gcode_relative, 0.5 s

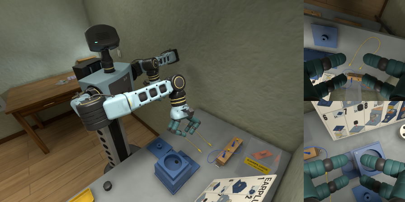R 565 -174 254, 36 -32 -88, -67 -74 0, 15, tips 19 -16 109, 19 16 109, -19 16 109, -19 -16 109. L 348 50 240, 23 -4 -97, 18 98 0, 22, tips 19 19 109, 19 -19 109, -19 -19 109, -19 19 109. Base. Camera 646 -570 697, -41 72 -55, 89 45 -8

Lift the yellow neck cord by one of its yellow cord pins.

T2 G91 G1 X0.0 Y0.0 Z0.0 A0.0 B0.0 C0.0 S21.4
M100 (base) -7.2 -9.4 10.9
